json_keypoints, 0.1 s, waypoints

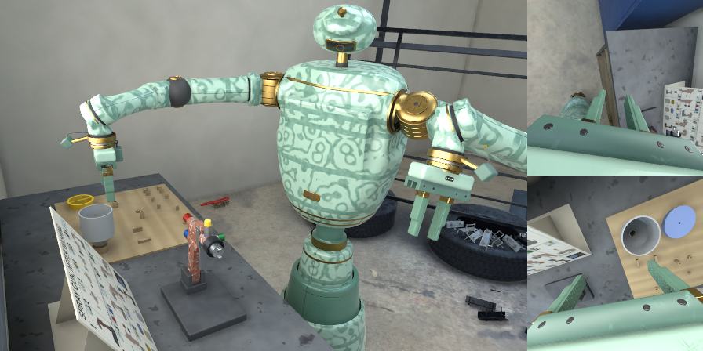R 594 -373 239, 1 1 -100, -44 -90 -1, 110. L 415 403 332, 34 0 -94, 72 -64 26, 34. Base. Camera 1148 578 708, -74 -56 -37, -62 78 4
{"right": {"points": [593.6, -375.1, 358.9, 623.0, -315.2, 239.8, 565.4, -431.8, 237.9]}, "left": {"points": [375.0, 403.7, 444.6, 434.9, 386.1, 338.6, 395.9, 420.6, 324.6]}, "base": [0.0, 0.0, 0.000]}

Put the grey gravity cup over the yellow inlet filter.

{"right": {"points": [594.8, -422.7, 333.8, 633.4, -368.9, 214.5, 558.0, -474.8, 213.2]}, "left": {"points": [375.1, 404.3, 444.8, 434.9, 385.8, 339.0, 395.9, 419.9, 324.6]}, "base": [0.3, 0.0, 0.000]}
